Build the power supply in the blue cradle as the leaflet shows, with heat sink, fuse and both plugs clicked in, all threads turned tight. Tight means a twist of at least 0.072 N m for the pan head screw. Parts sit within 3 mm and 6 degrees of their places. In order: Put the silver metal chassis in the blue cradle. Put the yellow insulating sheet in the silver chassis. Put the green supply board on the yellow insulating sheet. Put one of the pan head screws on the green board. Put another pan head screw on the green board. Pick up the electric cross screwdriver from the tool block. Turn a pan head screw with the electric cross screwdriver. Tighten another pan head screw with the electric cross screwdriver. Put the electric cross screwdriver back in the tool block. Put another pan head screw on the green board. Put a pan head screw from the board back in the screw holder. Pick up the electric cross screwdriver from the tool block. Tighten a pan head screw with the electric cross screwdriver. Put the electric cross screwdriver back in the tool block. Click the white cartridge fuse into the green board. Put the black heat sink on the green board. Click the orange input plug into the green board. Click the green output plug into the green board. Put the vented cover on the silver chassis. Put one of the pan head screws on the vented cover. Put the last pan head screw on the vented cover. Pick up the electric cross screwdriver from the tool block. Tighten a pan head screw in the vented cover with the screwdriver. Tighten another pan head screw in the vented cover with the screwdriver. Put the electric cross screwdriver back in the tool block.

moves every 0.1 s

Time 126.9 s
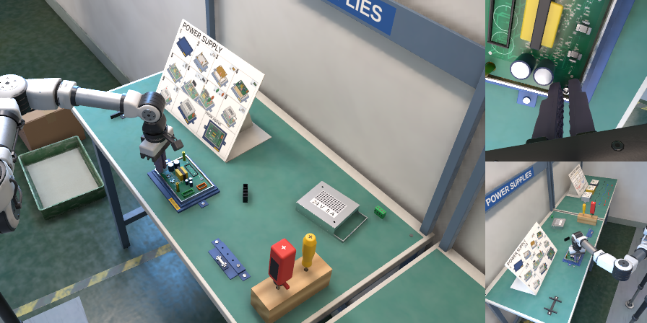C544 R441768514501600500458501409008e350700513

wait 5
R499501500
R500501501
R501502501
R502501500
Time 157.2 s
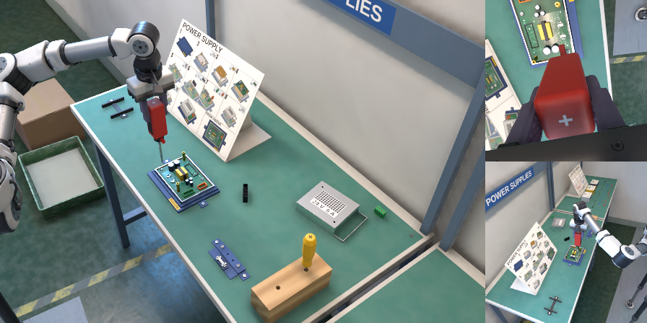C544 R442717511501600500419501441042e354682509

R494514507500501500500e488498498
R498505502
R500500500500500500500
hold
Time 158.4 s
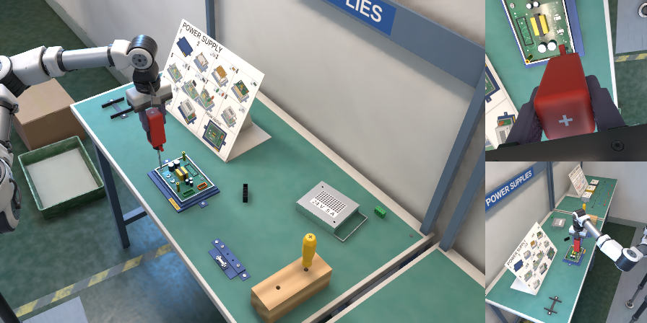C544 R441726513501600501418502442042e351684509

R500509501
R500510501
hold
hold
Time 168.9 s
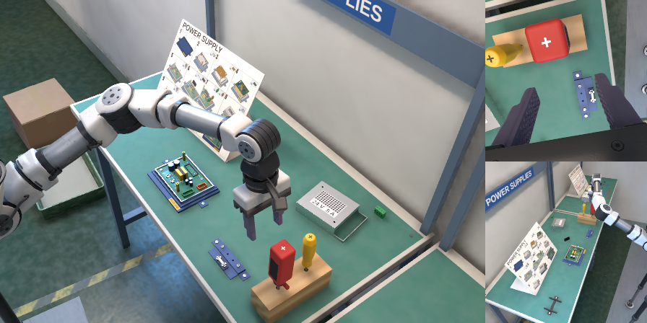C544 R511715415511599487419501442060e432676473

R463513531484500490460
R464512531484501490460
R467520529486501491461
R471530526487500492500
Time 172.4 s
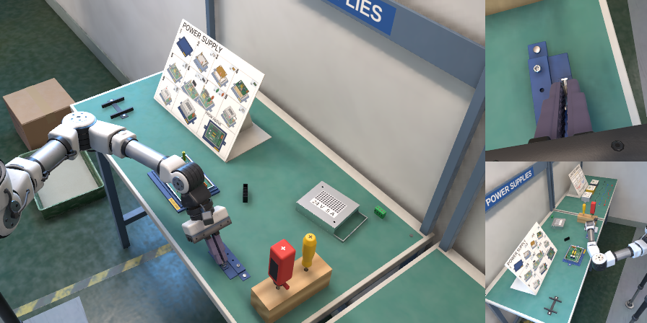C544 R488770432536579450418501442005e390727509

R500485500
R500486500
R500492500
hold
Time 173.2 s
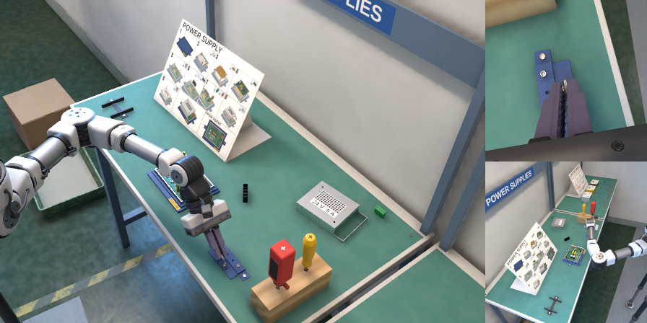C544 R488764432536579450418501442005e390724509

R494478511
R486477524
R479483537
R474491544
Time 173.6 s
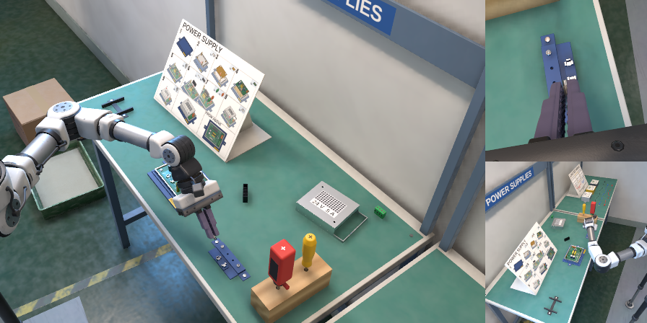C544 R482755444537579450418501442005e382721512

R473496545
R472499545
R472499545
R471498544
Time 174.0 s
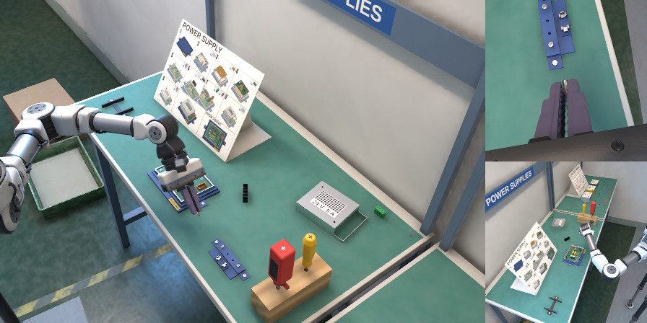C544 R470755463537578450418501442005e364723513

R471498544
R472499545
R474499546
R476499547
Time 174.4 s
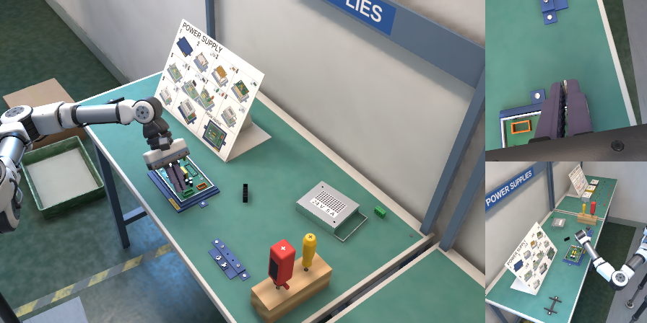C544 R459754481536579450418501442005e349725512

R478499549
R480504548
R482511545
R488519532
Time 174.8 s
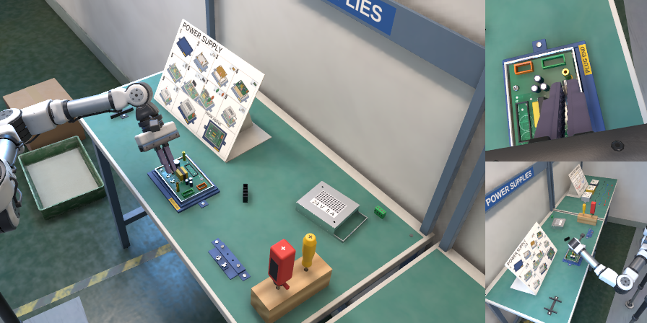C544 R450757500536579450418501442005e342726510

R494523517
R498517506
hold
hold
hold
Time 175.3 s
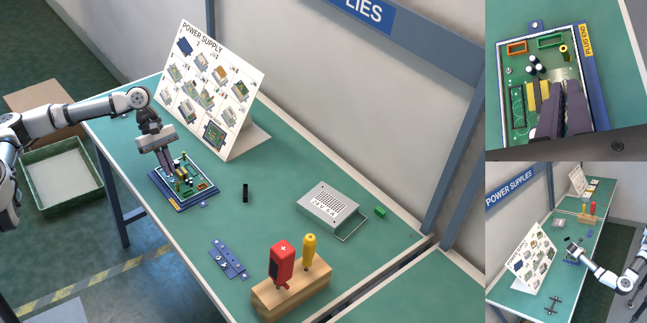C544 R449762503536579450418501442005e341729510

R500501500
R499503500500501500500
R499505500
R499506500
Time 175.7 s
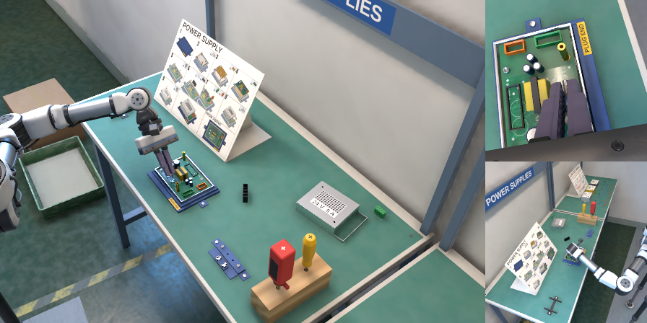C544 R449763503536579450418501443005e341729509

R499506501
R500506500
R500505500
R500505500
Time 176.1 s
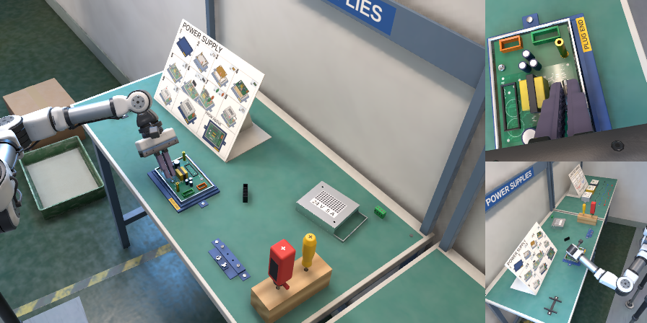C544 R449766503536579450418501443005e341731509

R500505500
R500506500
R500506500
R500507500
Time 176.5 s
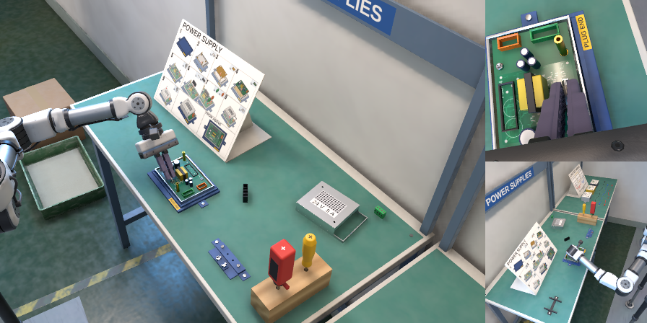C544 R449767503536579450418501443005e341732509

R500507500
R500505500
R500503500
R500501500
R500500500
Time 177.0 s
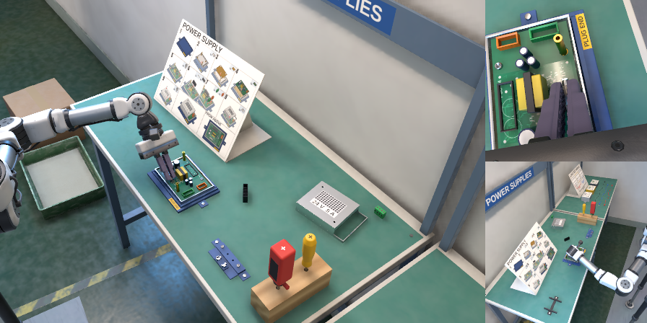C544 R449767503536579450418501443005e341732509

hold
hold
R500499500500500500510
R500499500500500500508
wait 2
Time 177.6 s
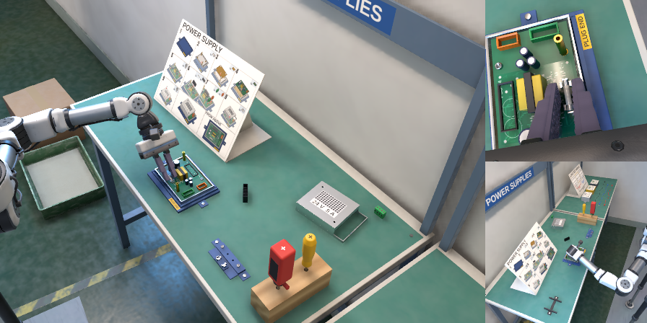C544 R449767503536579450418501443015e341731509

R498495504
R493486510
R492474513500498500500
R494464513500495500500
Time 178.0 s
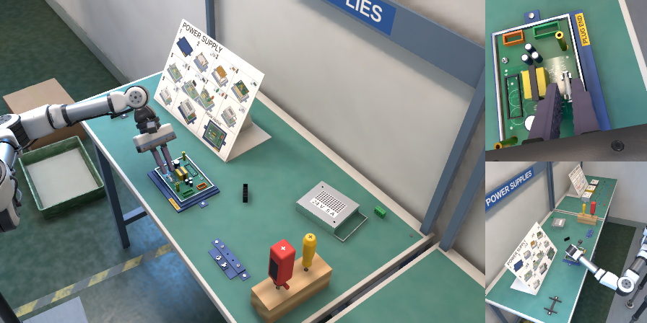C544 R447762506536579450418501442013e340729509

R500462508500490500500
R508466502500485500500
R518474494499481499500
R528482488499480499500
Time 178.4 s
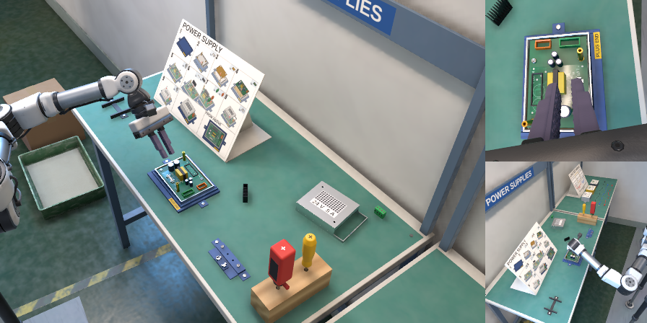C544 R450748507545579458431501428013e338721510

R536489482499480499500
R544494477499480500500
R547498475500479499540
R549501475500479499540
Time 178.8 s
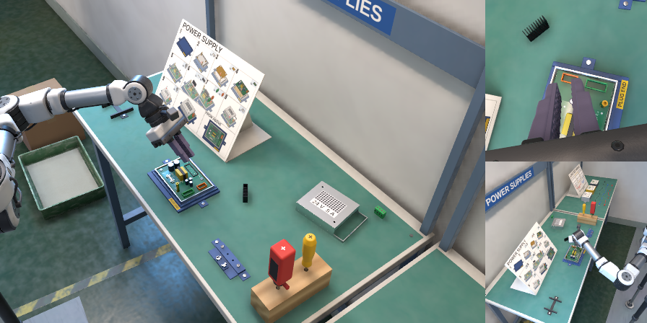C544 R467745499556578472455500411013e345715512

R545505479500480499540
R541509485500480499540
R536515492500480498540
R533522499500480498531
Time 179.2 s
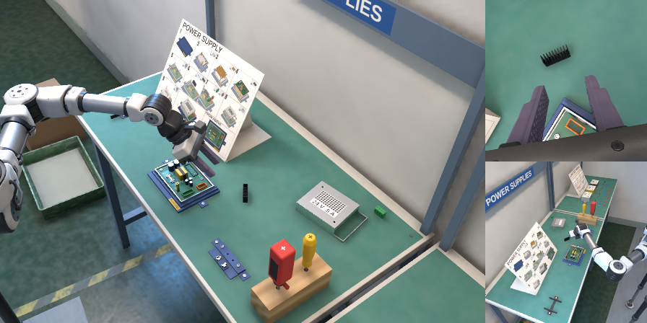C544 R484748492563577488482500402047e358708514

R529527503501483499500
R526528503501489499500
R518522501
R508512501500498500500
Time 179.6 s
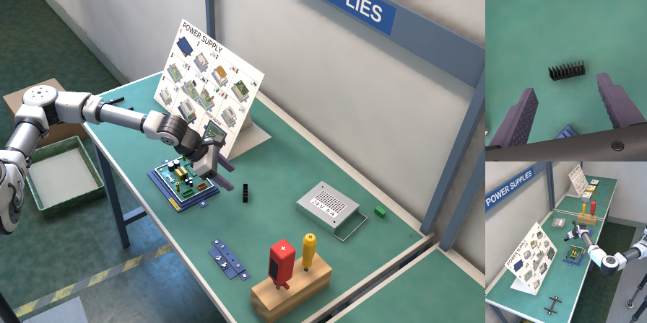C544 R495758493565576499498501400064e368710514

hold
hold
hold
hold
R509510499500501500500
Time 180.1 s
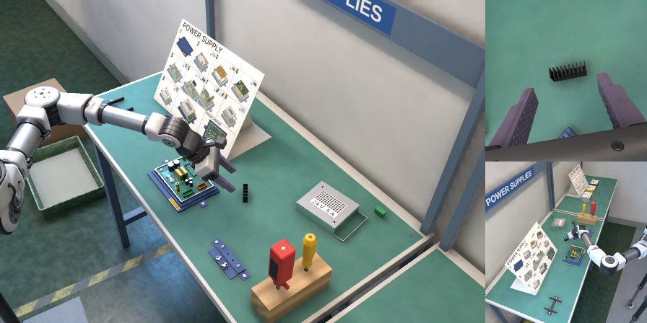C544 R495759493565576500499501400064e369710514

R517519498500502500500
R520524498
R518522499
R514517499
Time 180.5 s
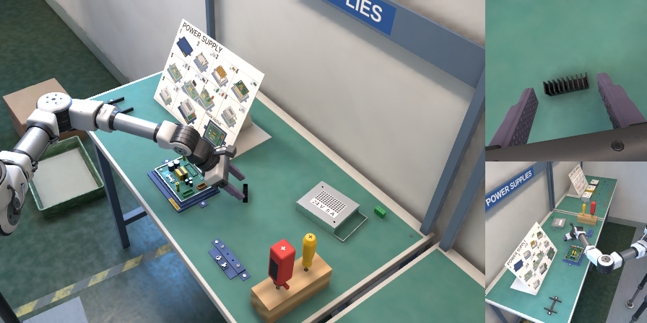C544 R502767492565576498497501400064e376715513

R510512500
R506506500
hold
hold
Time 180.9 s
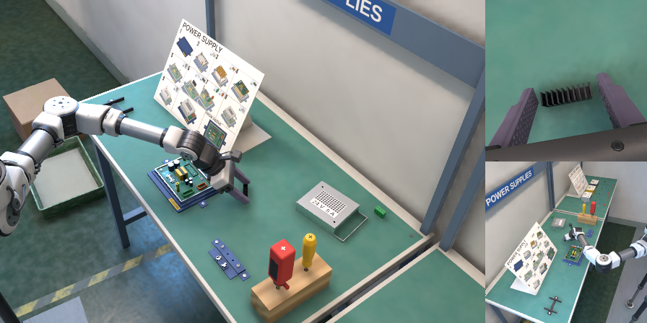C544 R505770492565576499497501400064e379717513

R499500500500500500460
R500500500500500500460
R500500500500500500460
hold
R500500500500500500460
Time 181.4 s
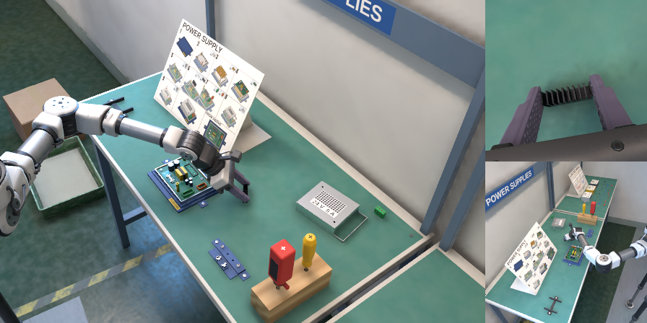C544 R505771492565576499497501400049e379717513

R500500500500500500490
R500499500500500500490
R500492500500500500490
R500484500
R500479500
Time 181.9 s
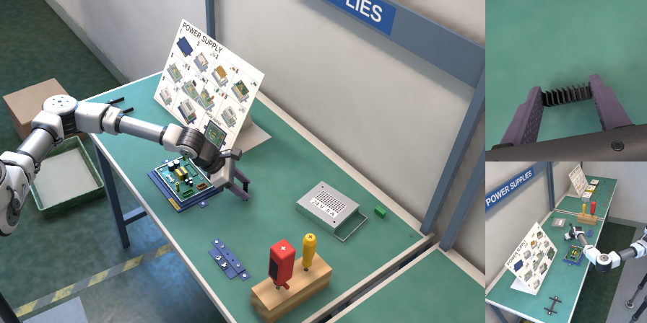C544 R505767492565576499497501400049e379716513

R500479500
R500486500
hold
hold
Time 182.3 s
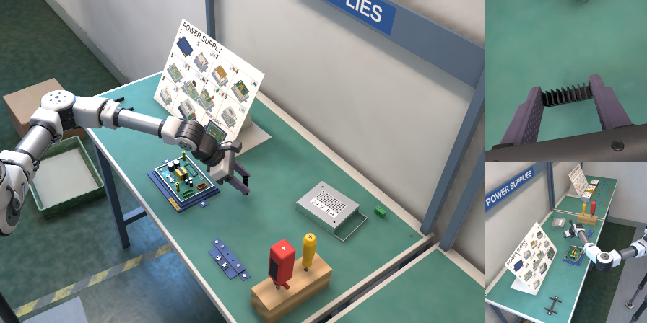C544 R505762492565576499497501400049e379713513

hold
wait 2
R496486503500498500500
R489474507500496500500
R474474514500490500500
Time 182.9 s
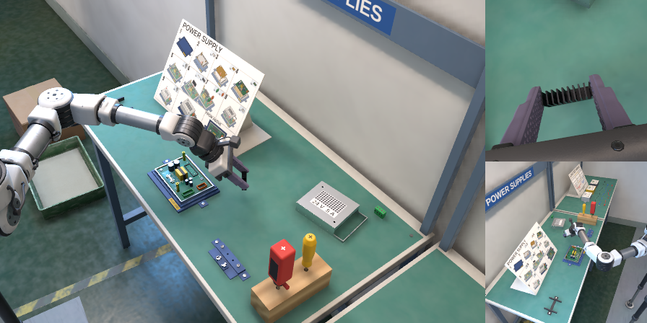C544 R503757494565576500500501400049e377710513

R462485520500484500500
R457493524500480500500
R458497524500479500500
R459498523500479501500
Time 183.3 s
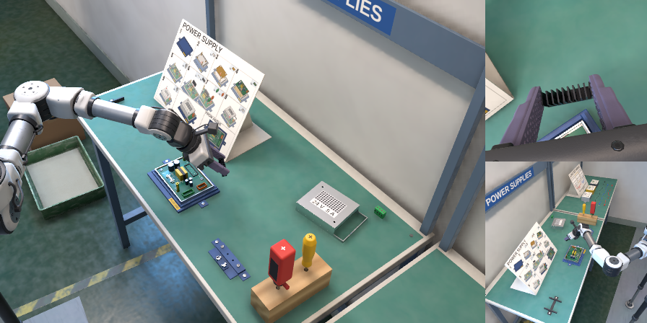C544 R487752502563576517525500403049e362706514

R458499523500480501500
R456502525500480500500
R456507525500481500500
R468517518500487500500
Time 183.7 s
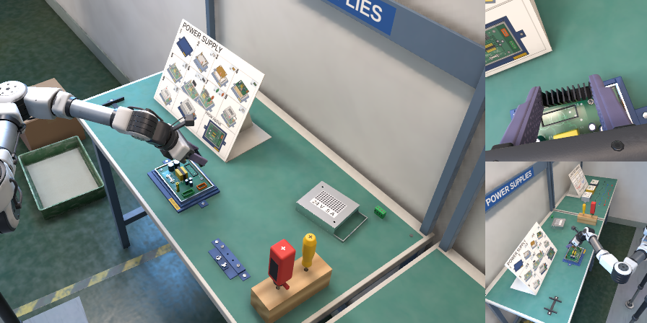C544 R469753512556576533551500414049e348706513

R483524510500493501500
R494519504
hold
hold
